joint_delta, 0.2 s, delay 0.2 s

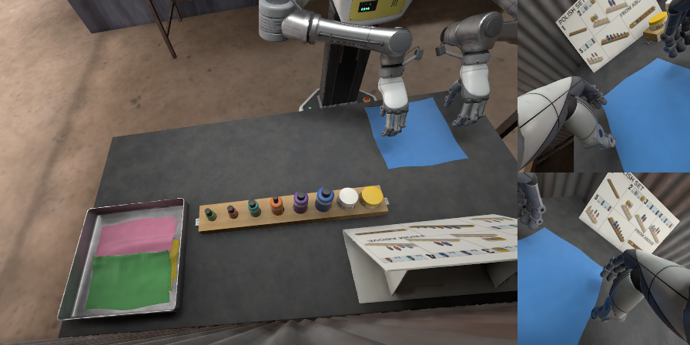R joints 88 54 -78 103 -119 72 -105, 643 -103 78, 2 0 -100, 100 0 2, 66, tips 12 10 134, 25 91 135, 6 92 135, -11 93 132. L joints 63 44 -58 121 41 -95 79, 643 95 79, 2 0 -100, -100 0 -2, 65, tips 12 -10 134, 25 -92 135, 6 -92 135, -11 -92 132. Torso joints 631. Base. Camera 1161 -485 759, -50 -7 -86, 8 99 -12

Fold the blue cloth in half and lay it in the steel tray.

R469478485474461472507500t500500500i500500500m500500500r500500500 L469489478466457541488501t500500500i500500500m500500500r500500500 B500500500
